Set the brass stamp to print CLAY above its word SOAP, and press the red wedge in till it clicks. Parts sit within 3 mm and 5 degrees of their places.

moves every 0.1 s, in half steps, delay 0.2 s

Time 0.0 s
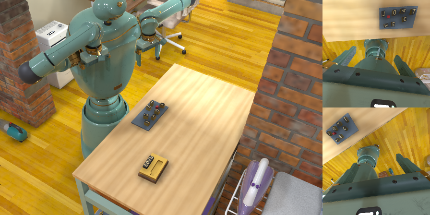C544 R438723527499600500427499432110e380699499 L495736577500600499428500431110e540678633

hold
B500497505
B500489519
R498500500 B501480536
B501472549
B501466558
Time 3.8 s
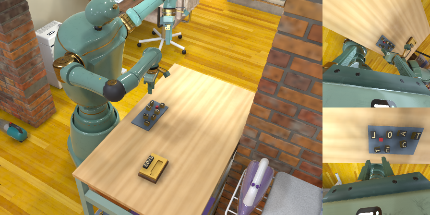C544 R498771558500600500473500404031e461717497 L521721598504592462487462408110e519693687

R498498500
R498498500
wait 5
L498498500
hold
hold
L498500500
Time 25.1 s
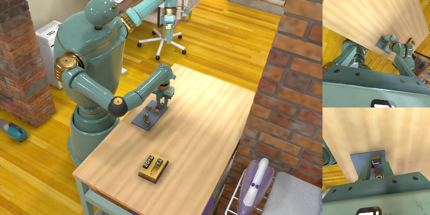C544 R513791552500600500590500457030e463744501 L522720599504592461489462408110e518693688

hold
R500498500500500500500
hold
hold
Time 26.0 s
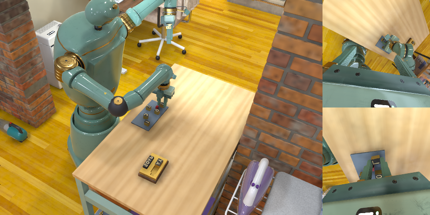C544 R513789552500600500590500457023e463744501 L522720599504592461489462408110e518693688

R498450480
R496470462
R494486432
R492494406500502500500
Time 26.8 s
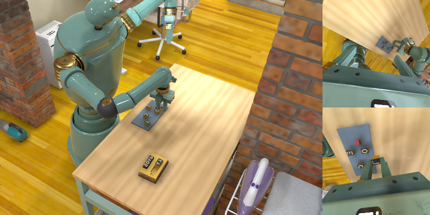C544 R511778528500600500590500456023e455735489 L522720599504592461489462408110e518693688

R489498384
R489498383
R491498382498502500500
R491496382
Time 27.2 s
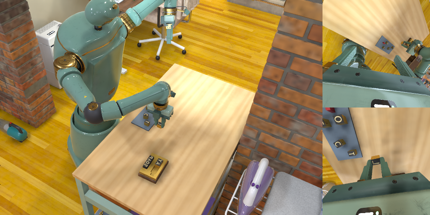C544 R509779502500600501590500456023e443733479 L522720599504592461489462408110e518693688

R489498384
R489500384498502498500
R489500384
R492502390
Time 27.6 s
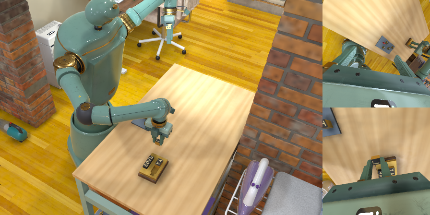C544 R507779476499600501589501455023e436730475 L522720599504592461489462408110e518693688

R492506412
R495508436
R498506464498502498500
R501504488
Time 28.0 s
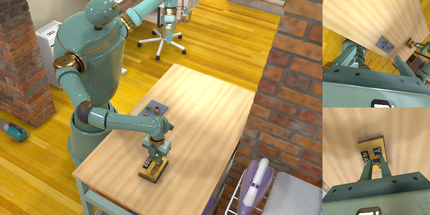C544 R505780454500600501589501455023e436728476 L522720599504592461489462408110e518693688

R500504498498500500500
hold
hold
hold
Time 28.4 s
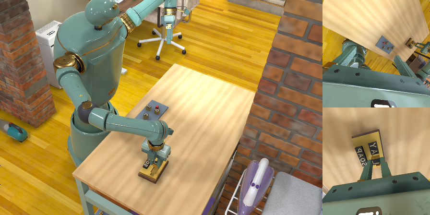C544 R505781451500600500589500454023e438729476 L522720599504592461489462408110e518693688

hold
R500502500
R498506500
R498510500
R498512500
R500512502
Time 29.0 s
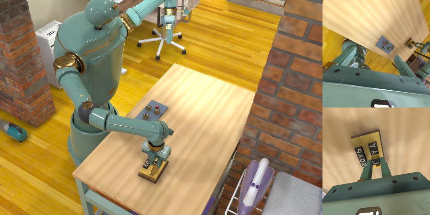C544 R505782451500600500589500454023e438729476 L522720599504592461489462408110e518693688

R500512502
R500512502
R500512500
R500510500
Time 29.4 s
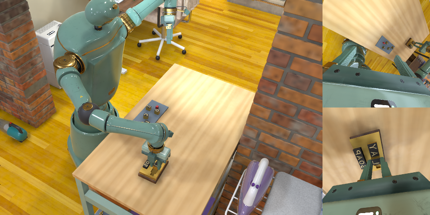C544 R505785451500600500589500454023e438731476 L522720599504592461489462408110e518693688

R500508502
R500506502
R498504502
hold
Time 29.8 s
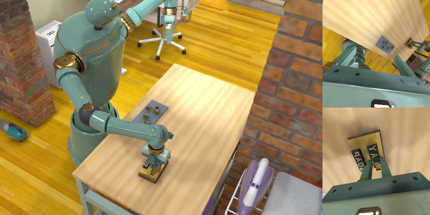C544 R505788451500600500589500454023e438732476 L522720599504592461489462408110e518693688

hold
R500504502502500500510
R500504502502500500507
R498500500
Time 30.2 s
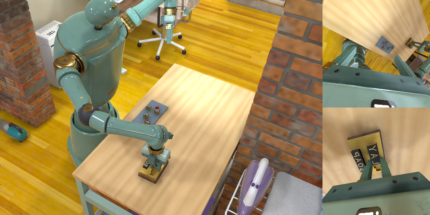C544 R505788451500600500589500454023e438733476 L522720599504592461489462408110e518693688

hold
R498494500
R500490500
R500480502
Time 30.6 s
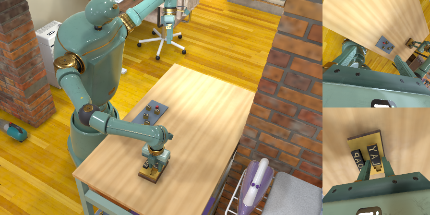C544 R505789451500600500589500454033e438733476 L522720599504592461489462408110e518693688

R498466504
R494462519498498500500
R493474543500496502500
R490486572500494502500
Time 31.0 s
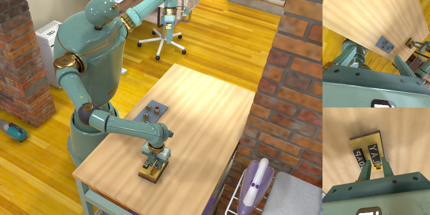C544 R505785451500600500589500454030e437731476 L522720599504592462489462408110e518693688

R487496598500492500500e468514485
R483500615502490500500e475520489
R481500621502490500500
R482500627502490502500
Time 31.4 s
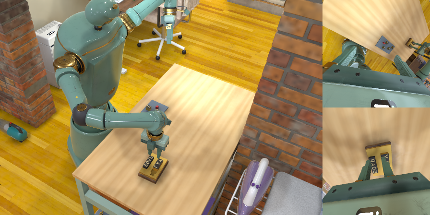C544 R503781466500600499591500458030e432731473 L522721599504592462489462408110e518694688

R482500627502488502500
R482502627502488502500
R482502625502490502500
R484502623502490502500
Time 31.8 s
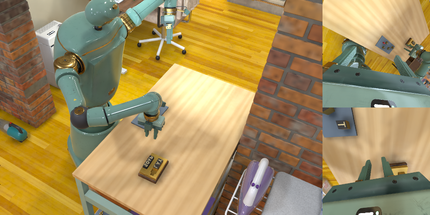C544 R499781493500600499594499466030e431733473 L522720599504592461489462408110e518694688

R484502623502490502500
R484504608502492500500
R487506584502492500500
R492508555
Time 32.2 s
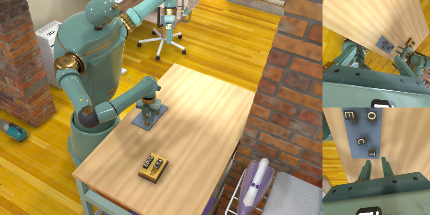C544 R495781519500600499596500473030e439736477 L522720599504592462489462408110e518694688

R495506527
R497504510
hold
hold
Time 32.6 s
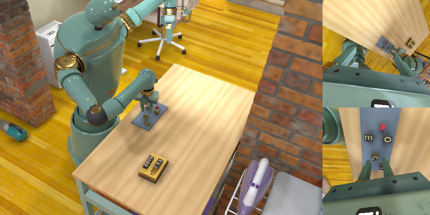C544 R493783532500600500597500476030e444738481 L522720599504592462489462408110e518694688

hold
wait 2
R498502500
R498506500
R496516502
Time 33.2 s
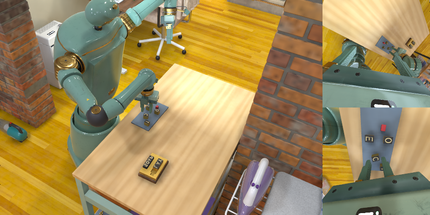C544 R493783532500600500597500476030e444739481 L522720599504592461489462408110e518694688

R496524502
R498528500
R500526500
R500518500
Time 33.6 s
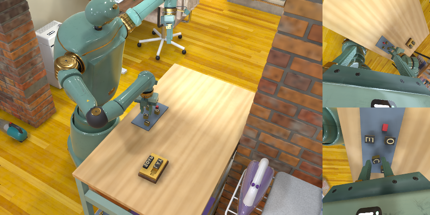C544 R493787533500600500597500476030e444741481 L522720599504592461489462408110e518694688

R498508500
R498502500
hold
R500500500498500502470
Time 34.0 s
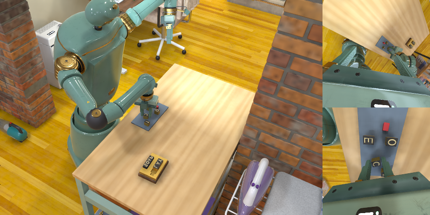C544 R493791533500600500597500476030e443743481 L522720599504592461489462408110e518694688

hold
R498498502500500500500
hold
hold
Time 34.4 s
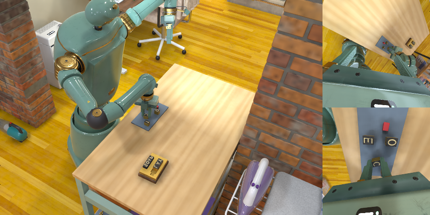C544 R493791533499600499597500476023e444743482 L522720599504592461489462408110e518694688

hold
R500490500
R500478500
R498456500
R498442498500498500500
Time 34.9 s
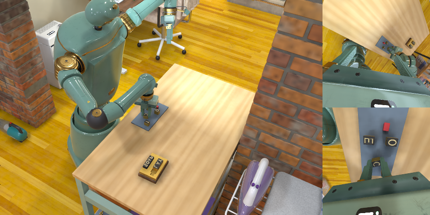C544 R493790533500600500597500476023e444743481 L522720599504592461489462408110e518694688

R501452488500488500500
R503470473500474500500
R505486453500456500500
R507494437500440500500
